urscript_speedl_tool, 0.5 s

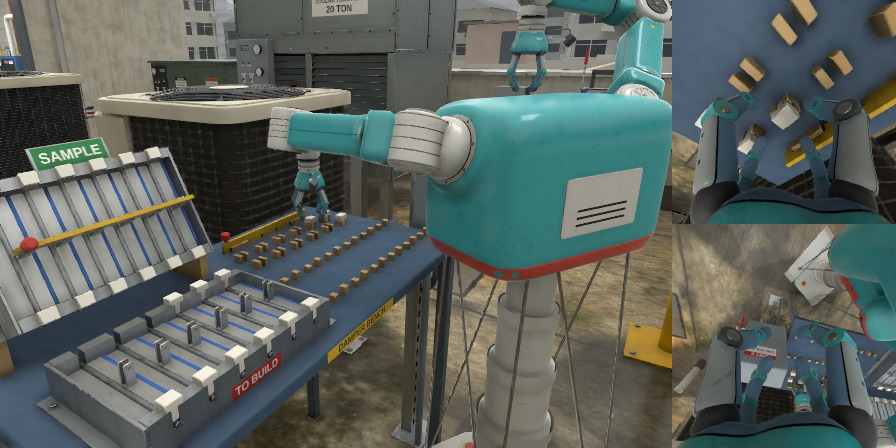R 467 92 1248, -1 100 0, -90 0 -43, 40, tips 0 -27 123, 26 0 123, 0 26 123, -26 0 123. L -80 442 1329, 0 100 1, -56 1 -83, 59, tips 0 36 123, 37 0 123, 0 -37 123, -36 0 123. Base. Camera 488, 0 34 94, 100 1 0

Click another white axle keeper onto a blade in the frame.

speedl(in_tool([0.000, 0.000, 0.000, 0.00, 0.00, 0.00]), a=5) # right
rq_move(174) # right
set_thumb([0.000, 0.000, 0.000]) # right
set_index([0.000, 0.000, 0.000]) # right
set_middle([0.000, 0.000, 0.000]) # right
set_ring([0.000, 0.000, 0.000]) # right
speedl(in_tool([0.002, 0.008, 0.023, 0.00, 0.00, 0.00]), a=5) # left
rq_move(187) # left
set_thumb([0.000, -0.028, 0.000]) # left
set_index([-0.026, 0.000, 0.000]) # left
set_middle([0.000, 0.025, 0.000]) # left
set_ring([0.029, 0.000, 0.000]) # left
set_base([0.000, 0.000, 0.000])
